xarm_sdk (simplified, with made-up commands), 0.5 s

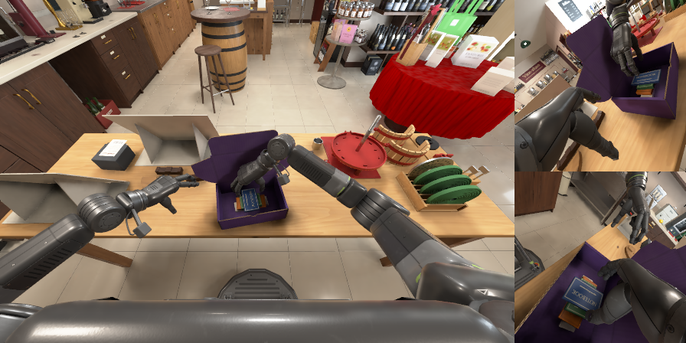R 409 29 914, 1 0 -100, -18 98 0, 71, tips 15 4 125, 24 90 126, 6 90 125, -10 40 66, -21 39 59. L 365 252 947, 28 -20 -94, -77 54 -34, 96, tips 16 12 123, 24 -105 125, 7 -106 125, -10 -40 66, -22 -39 59. Base. Head 0 52. Camera 67 2 1464, 62 0 -78, 0 -100 0
right.set_servo_cartesian([408.5, 28.8, 914.4, -179.9, 0.3, -169.3])
right.set_gripper_position(633)
right.move_thumb(15.3, 3.5, 124.6)
right.move_index(23.6, 89.8, 125.6)
right.move_middle(6.3, 90.2, 125.3)
right.move_ring(-9.9, 40.0, 65.9)
right.move_little(-21.1, 39.5, 59.2)
left.set_servo_cartesian([365.4, 252.5, 946.9, -159.9, 0.1, -125.1])
left.set_gripper_position(850)
left.move_thumb(15.5, 11.5, 123.3)
left.move_index(23.8, -104.5, 124.7)
left.move_middle(6.6, -105.6, 125.2)
left.move_ring(-9.7, -39.8, 65.6)
left.move_little(-21.6, -39.5, 59.3)
base.move(0.0, 0.0, 0.0)
head.move(0.0, 51.6)

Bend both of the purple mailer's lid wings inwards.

right.set_servo_cartesian([407.8, 28.8, 922.1, -180.0, -0.2, -169.7])
right.set_gripper_position(634)
right.move_thumb(15.3, 3.7, 124.5)
right.move_index(23.6, 90.1, 125.6)
right.move_middle(6.3, 90.0, 125.2)
right.move_ring(-9.9, 40.4, 65.6)
right.move_little(-20.8, 39.5, 59.5)
left.set_servo_cartesian([365.4, 252.6, 946.8, -159.9, 0.2, -125.1])
left.set_gripper_position(848)
left.move_thumb(15.6, 11.5, 123.3)
left.move_index(22.3, -105.5, 124.7)
left.move_middle(5.6, -105.6, 125.2)
left.move_ring(-10.2, -40.3, 79.1)
left.move_little(-20.1, -37.0, 65.3)
base.move(-0.1, 0.0, 0.0)
